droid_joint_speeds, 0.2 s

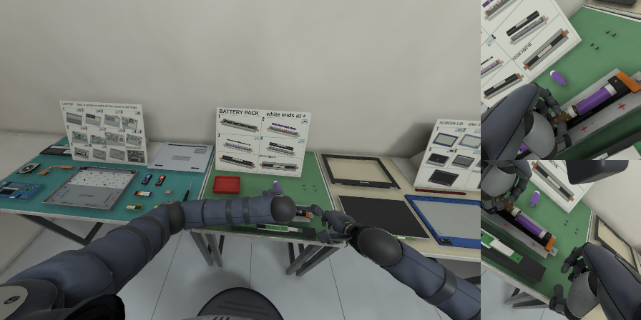R joints -1 63 -29 137 19 -70 58, 385 -258 39, 0 0 -100, 100 1 0, 11, tips 18 29 107, 17 66 108, 6 43 74, -9 40 66, -21 39 59. L joints 47 4 -79 98 10 -97 81, 458 -88 26, 0 0 -100, -100 -2 0, 4, tips 17 -32 106, 18 -60 108, 7 -43 70, -10 -40 62, -21 -40 56. Torso joints 697. Base. Camera 131 10 611, 70 9 -71, 12 -99 0

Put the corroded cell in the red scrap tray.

[0.00, 0.00, 0.00, 0.00, 0.00, 0.00, 0.00, 0.89, 0.000, 0.000, 0.000, 0.000, 0.000, 0.000, 0.000, 0.000, 0.000, 0.000, 0.000, 0.000, 0.000, 0.000, 0.000, 0.06, -0.02, 0.08, 0.10, 0.06, -0.15, -0.05, 1.00, 0.000, 0.000, 0.000, 0.000, 0.000, 0.000, 0.000, 0.000, -0.008, 0.000, 0.000, -0.008, 0.000, 0.000, 0.000, 0.000, 0.000, 0.000, 0.00]
